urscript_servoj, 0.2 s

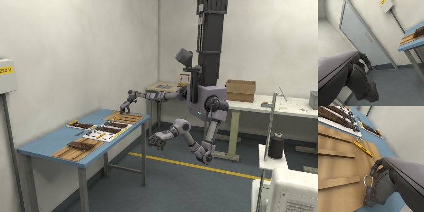R joints 36 65 39 77 -71 -53, 425 -786 -4, 2 0 -100, 100 7 2, 21, tips 15 22 108, 23 72 109, 5 44 74, -11 40 66, -27 38 60. L joints 18 11 131 7 -83 7, 549 301 131, 47 0 -88, -88 0 -47, 23, tips 15 -20 108, 23 -72 109, 5 -44 74, -11 -40 66, -27 -37 60. Torso joints 318. Base. Camera 1046 1509 773, -38 -88 -28, -92 40 1
servoj([0.6201, 1.1260, 0.6795, 1.3462, -1.2319, -0.9184]) # right
rq_move(199) # right
set_thumb([0.015, 0.022, 0.108]) # right
set_index([0.023, 0.072, 0.109]) # right
set_middle([0.005, 0.044, 0.074]) # right
set_ring([-0.011, 0.040, 0.066]) # right
set_little([-0.027, 0.038, 0.060]) # right
servoj([0.3167, 0.1888, 2.2781, 0.1293, -1.4518, 0.1243]) # left
rq_move(194) # left
set_thumb([0.015, -0.020, 0.108]) # left
set_index([0.023, -0.072, 0.109]) # left
set_middle([0.005, -0.044, 0.074]) # left
set_ring([-0.011, -0.040, 0.066]) # left
set_little([-0.027, -0.037, 0.060]) # left
set_torso([0.318])
set_base([0.000, 0.000, 0.0000])

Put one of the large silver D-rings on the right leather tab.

servoj([0.6118, 1.1271, 0.6841, 1.3530, -1.2284, -0.9161]) # right
rq_move(209) # right
set_thumb([0.015, 0.023, 0.108]) # right
set_index([0.023, 0.069, 0.109]) # right
set_middle([0.005, 0.044, 0.075]) # right
set_ring([-0.011, 0.040, 0.067]) # right
set_little([-0.027, 0.038, 0.059]) # right
servoj([0.3164, 0.1907, 2.2790, 0.1305, -1.4524, 0.1255]) # left
rq_move(193) # left
set_ring([-0.012, -0.040, 0.066]) # left
set_base([0.000, 0.000, -0.0001])
